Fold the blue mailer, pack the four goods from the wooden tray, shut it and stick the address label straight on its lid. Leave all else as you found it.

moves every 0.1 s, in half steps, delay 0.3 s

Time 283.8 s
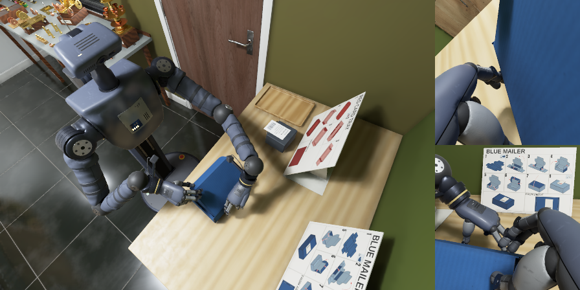C557 R460699323562572532567473431034t515523625i524571625m506572625r490540566l478540559e351723317 L499729319500600500563500578096t515512623i524394624m507393625r490460566l479461559e490688409

hold
hold
hold
hold
Rt496500499
hold
hold
hold
hold
R501500498
Rt498501500
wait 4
Rt499502500
Re490480465
Re481458429
Rt500502500e480446418
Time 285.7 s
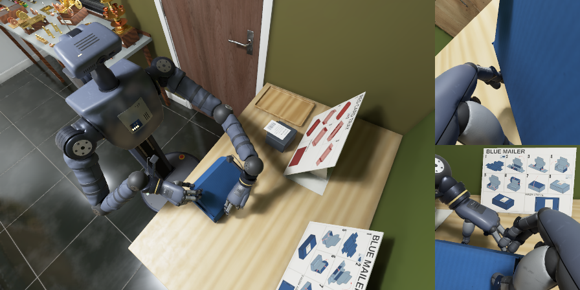C557 R460699323562572532567473431035t514522624i524571625m506572625r490540566l478540559e351723317 L499729319500600500563500578096t515512623i524394624m507393625r490460566l479461559e490688409

Re483442423
Re489438429
Re493438434
Re497438441
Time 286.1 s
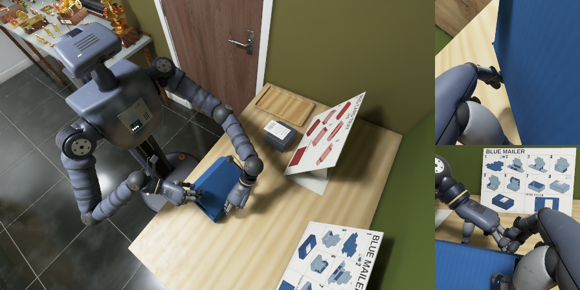C557 R460699323562572532567473431034t514522625i524571625m506572625r490540566l478540559e348715305 L499729319500600500563500578096t515512623i524394624m507393625r490460566l479461559e490688409

Rt500502500e499436448
Re501438454
Re503458471
hold
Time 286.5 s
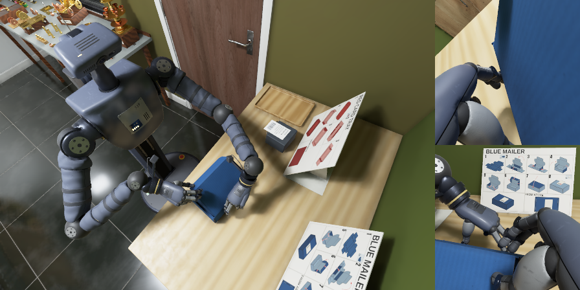C557 R460699323562572532567473431034t514522625i524571625m506572625r490540566l478540559e347702290 L499729319500600500563500578096t515512623i524394624m507393625r490460566l479461559e490688409

hold
hold
Rt500501499
Lt501500500
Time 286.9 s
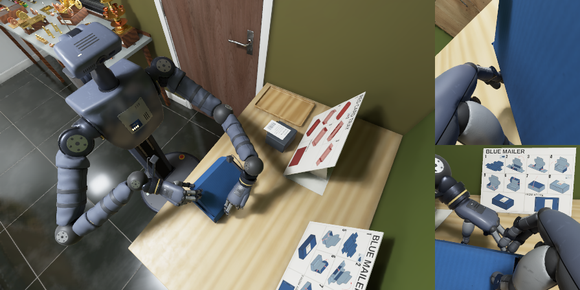C557 R460699323562572532567473431034t515523625i524571625m506572625r490540566l478540559e347693284 L499729319500600500563500578096t515512623i524394624m507393625r490460566l479461559e490688409

hold
hold
R500502500498500499500
R500504500494500492500t500501500
R502506501484498484500
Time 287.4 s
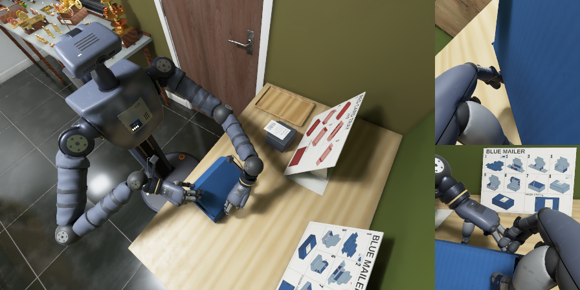C557 R460699323562572532567473431034t515522624i524571625m506572625r490540566l478540559e347693284 L499729319500600500563500578096t515512623i524394624m507393625r490460566l479461559e490687409

R502510501478498479500
R502514501477498478500
R497518503478500476500
R495522506478500476500t498501500e466532534
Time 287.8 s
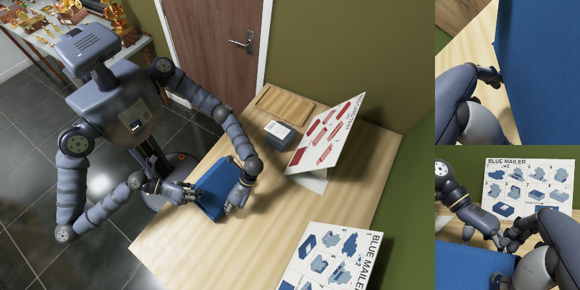C557 R460699323567569527565462434034t516522624i524571625m506572625r490540566l478540559e345694285 L499729319500600500563500578096t515512623i524394624m507393625r490460566l479461559e490687409

R490528509478500479500t497501501e466530537
R487532513480500481500 Lt500500499
R487534513480500481500t496500500
R487534513480500481500
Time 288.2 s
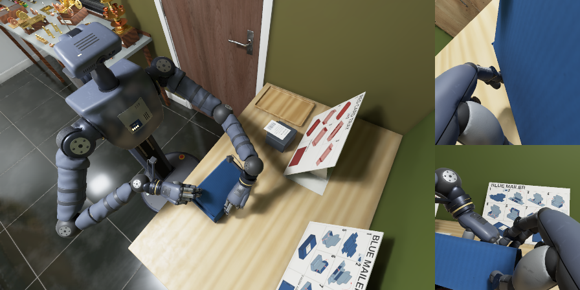C557 R460702324578560517557442443034t517523624i524571625m506572626r490540566l478540559e338700291 L499729319500600500563500578096t515512623i524394624m507393625r490460566l479461559e490688409

R488536511481500482500t496499499m500498499 Lt500500501
R490536509483500483500t496500500
R491532508486500486500t496500500m500497499e480522543
R494528508491500490500e489514529
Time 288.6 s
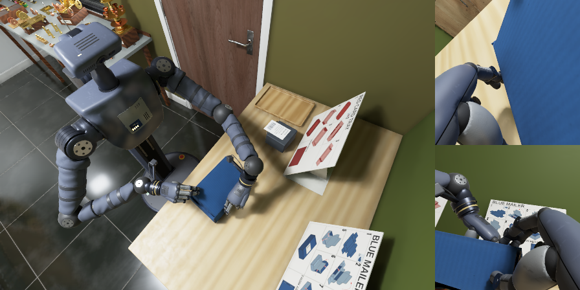C557 R457708326586550509548426452035t516523625i524571625m506573626r490540566l478540559e330707301 L499729319500600500563500578096t515512622i523394624m507393625r490460566l479461559e490688409

R497518503e494508516
Rm500496499 Lt501500500
hold
hold
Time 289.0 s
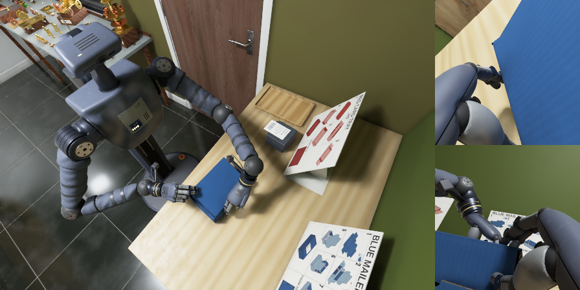C557 R455714328590543505541418459036t514522625i524571625m506573625r490540566l478540559e326712311 L499729319500600500563500578096t515512623i523394624m507393625r490460566l479461559e490688409

R499504502505498509500t498496499i500505500m500502500
R496506502512496517500i500504500m500501500
R495506503515496523500t498493499i500507500m500506500
R495508506517496527500t500495500m500505500
R495514509517500530500t502497500
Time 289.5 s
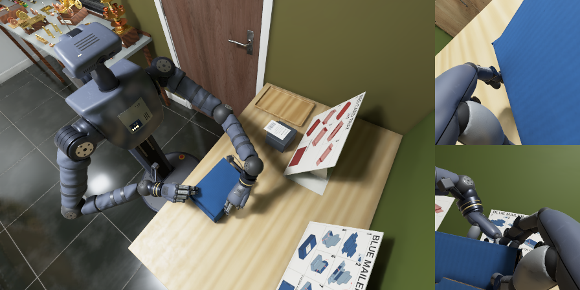C557 R455715328589545506543420458037t514520625i524572625m506573625r490540566l478540559e325712311 L499729319500600500563500578096t515512623i523394624m507393625r490460566l479461559e490688409

R494518511514506533500 Lt500501499
R495518509510506535500
R496518507509502536500m499497499
R496518505507500535500m499496499 Lt500500501
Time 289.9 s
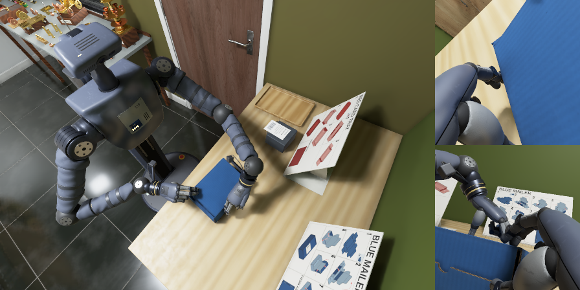C557 R453717329579560514558435450051t513514624i524579625m507582625r490540566l478540559e327707303 L499729319500600500563500578096t515512623i523394624m507393625r490460566l479461559e490688409

R496518505506500534500m499495499e540484468
R497518503504500527500m499494499
R500514503502500517500m499494500
R500510503501502508500m499494500
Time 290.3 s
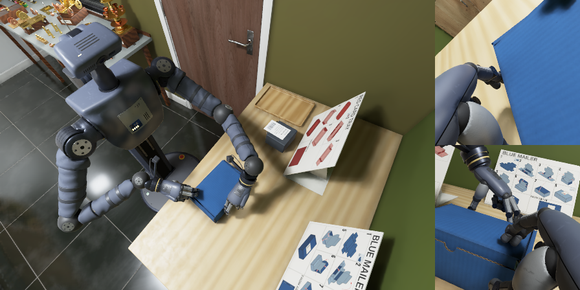C557 R452721331562577516570455445052t515514624i524579625m507583625r490540566l478540559e335705296 L499729319500600500563500578096t515513622i524394624m507393625r490460566l479461559e490688409

R499504502
R499492502500498503500m500494500
R500474500499496504500m500493500
R500460500497498503500
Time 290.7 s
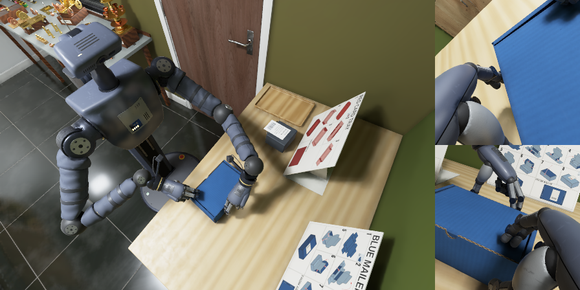C557 R451723331551584516575465444051t515514624i524579625m506581625r490540566l478540559e340704293 L499729319500600500563500578096t515512623i524394624m507393625r490460566l479461559e490687409

R500460500496498502500m500502500
R502476501m500504500
hold
R500498500
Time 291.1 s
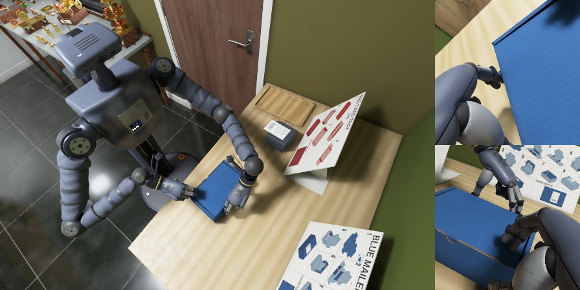C557 R451719331549586516577466446048t515514624i524579625m506575625r490540566l478540559e342702292 L499729319500600500563500578096t515512623i524394624m507393625r490460566l479461559e490688409

hold
hold
hold
R501498498
hold
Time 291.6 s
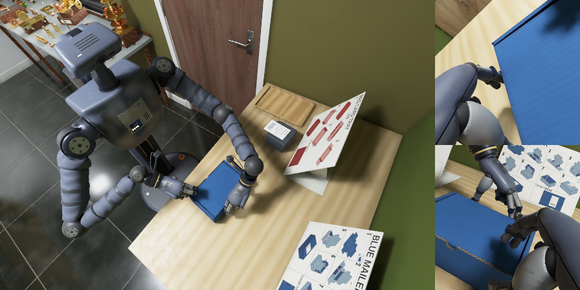C557 R451716331549586516577466447050t515514624i524579625m506579625r490540566l478540559e344702291 L499729319500600500563500578096t515512623i524394624m507393625r490460566l479461559e490688409

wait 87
R505498497499494502500t500504500i500496500m500496500 L506484499500502500500
R509496492496488502500t500512500i500488500m500488500 L513464500499504502500
R514492486490478502500t500512500i500488500m500488500 L525442505497508500500
R520490483489470504500t500511500i500488500m500488500 L533430517494506501500t500491501i500508501m500505500
